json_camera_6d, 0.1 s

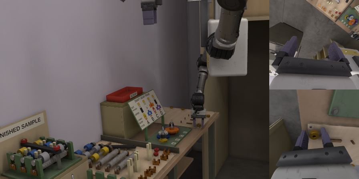R 429 232 2062, 7 97 23, -96 0 27, 40. L 61 -266 1196, 7 97 24, 17 -24 95, 94. Base. Camera 756, -7 -97 -23
{"right": {"position": [0.429, 0.232, 2.062], "rotation": [-0.260, 0.244, -0.934, -0.963, 0.002, 0.269], "gripper": 0.040}, "left": {"position": [0.061, -0.266, 1.196], "rotation": [-0.982, 0.025, 0.185, 0.173, -0.244, 0.954], "gripper": 0.094}, "base": [0.000, 0.000, 0.000]}

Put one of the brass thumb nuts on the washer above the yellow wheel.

{"right": {"position": [0.429, 0.232, 2.062], "rotation": [-0.260, 0.244, -0.934, -0.963, 0.001, 0.269], "gripper": 0.000}, "left": {"position": [0.061, -0.266, 1.196], "rotation": [-0.983, 0.025, 0.184, 0.173, -0.244, 0.954], "gripper": 0.094}, "base": [0.000, 0.000, 0.000]}
